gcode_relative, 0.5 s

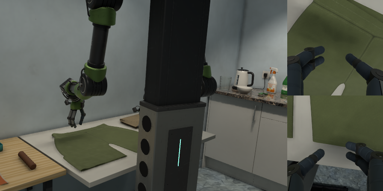R 263 -132 97, 0 0 -100, 47 -88 0, 42, tips 0 -30 146, 12 29 147, -12 29 147. L 540 146 98, 0 0 -100, 47 -88 0, 42, tips 0 30 145, 12 -29 147, -12 -29 147. Base. Camera -972 730 605, 81 -55 -20, -55 -83 6

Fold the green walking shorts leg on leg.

T1 G91 G1 X-0.5 Y-1.8 Z-0.1 A0.0 B0.0 C0.0 S42.5
T2 G91 G1 X-0.5 Y-1.8 Z0.6 A0.0 B0.0 C0.0 S42.4
M100 (base) 78.4 -90.9 -13.2
